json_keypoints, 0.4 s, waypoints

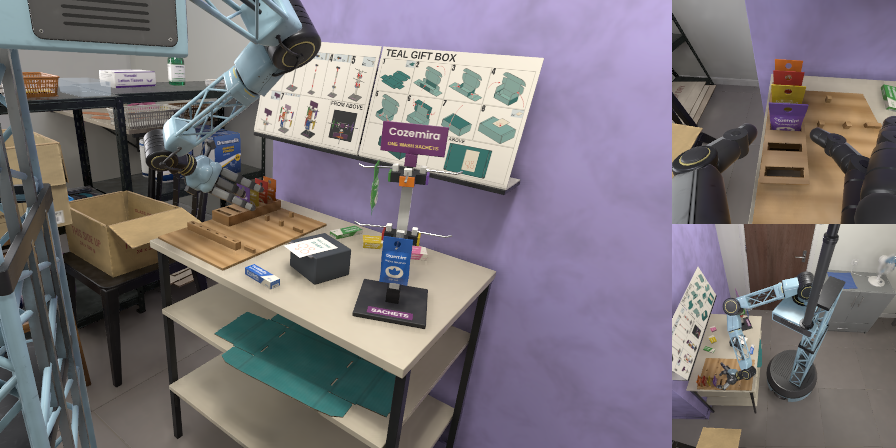R 361 652 105, 71 41 -57, 50 -87 1, 72, tips 0 -49 176, 30 124 157, 0 46 178, -30 123 158. Base. Camera 111 -694 552, 39 84 -37, 92 -39 7
{"arm": {"points": [275.1, 603.4, 173.8, 337.7, 692.0, 105.1, 383.6, 612.8, 105.7], "thumb": [0.0, -48.7, 176.0], "index": [30.3, 124.3, 157.4], "middle": [0.0, 46.1, 178.0], "ring": [-30.3, 123.4, 158.2]}, "base": [0.0, 0.0, 0.000]}

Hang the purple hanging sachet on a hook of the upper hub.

{"arm": {"points": [313.7, 621.6, 145.5, 376.2, 709.2, 75.3, 421.2, 629.5, 75.6], "index": [30.3, 124.5, 157.4], "ring": [-30.3, 125.4, 156.8]}}
